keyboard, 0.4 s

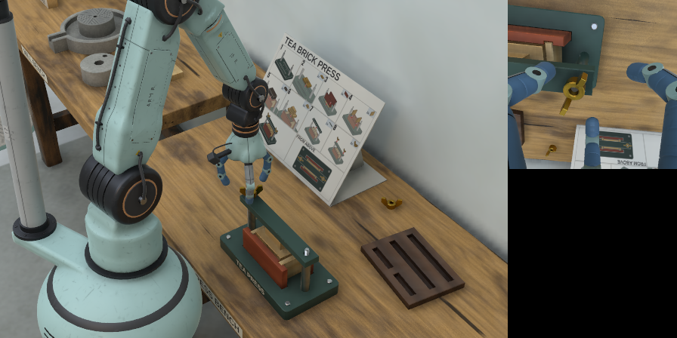R -29 1094 1276, -1 100 -5, -15 5 99, 83, tips 0 -51 146, 42 24 147, -43 25 147. Base. Camera 2060, -1 63 77, 100 1 0

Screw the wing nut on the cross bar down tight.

> a17 r2 w24 i2 z11
